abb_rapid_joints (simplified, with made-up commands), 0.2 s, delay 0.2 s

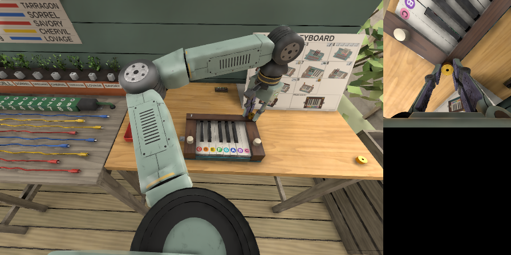R joints -28 99 77 108 76 99 150, 635 -209 80, 0 0 -100, 79 61 0, 25. Torso joints 573. Base. Camera 232 3 496, 62 3 -78, 4 -100 0
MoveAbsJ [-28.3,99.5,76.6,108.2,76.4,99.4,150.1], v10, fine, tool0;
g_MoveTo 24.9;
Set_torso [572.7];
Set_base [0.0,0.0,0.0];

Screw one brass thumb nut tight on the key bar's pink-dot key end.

MoveAbsJ [-29.5,104.5,79.8,108.3,73.0,94.7,96.4], v100, fine, tool0;
g_MoveTo 39.9;
Set_base [0.0,-0.2,0.0];
